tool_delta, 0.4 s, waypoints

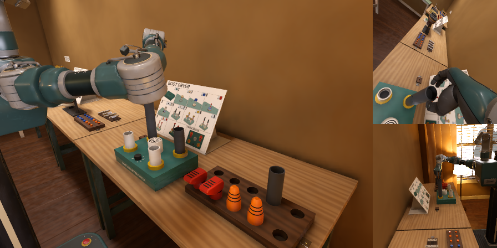R -174 205 906, 1 100 1, -45 0 89, 43, tips 15 17 124, 24 74 126, 7 75 125, -10 43 56, -22 42 51. Base. Camera 498, -2 37 93, 100 5 0

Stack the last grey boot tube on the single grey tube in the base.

R482446460501500515520t500491500i499512500m500510500r500498508l500498506 B500500500
